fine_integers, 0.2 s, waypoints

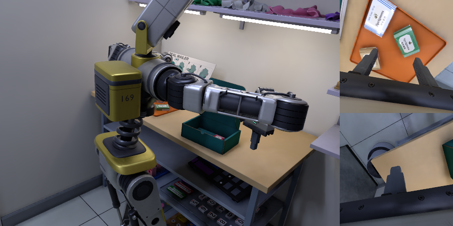R 390 -261 132, 0 0 -100, 0 100 0, 0. L 426 474 99, 1 2 -100, -88 -48 -1, 76. Base. Camera -428 -861 660, 52 76 -40, 84 -54 8
38973,-26138,13198,-51,31381,-32,0,42624,47369,9877,-26855,15948,70,7643,0,0,0

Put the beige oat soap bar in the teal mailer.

38972,-26136,13197,-50,31385,-33,0,44036,52091,9477,-28102,13677,-41,7643,-2,5,0
